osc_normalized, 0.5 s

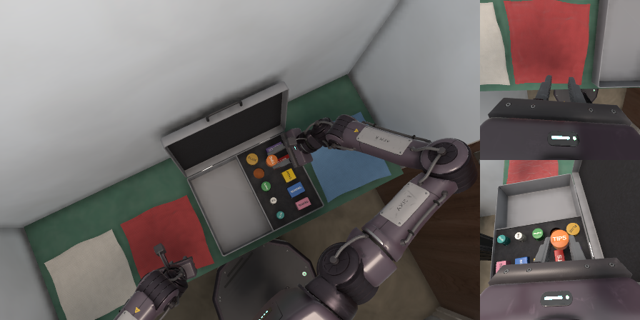R 352 -396 933, 34 60 -72, 87 -49 1, 34. L 377 41 944, 18 -11 -98, -50 -86 0, 33. Base. Camera 302 -159 2110, 11 -14 -98, -77 -64 0

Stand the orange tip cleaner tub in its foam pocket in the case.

[0.060, 0.272, -0.209, 0.003, 0.004, 0.009, 0.45, 0.002, 0.001, -0.001, 0.000, 0.000, 0.000, 0.40, 0.000, 0.000, 0.000]
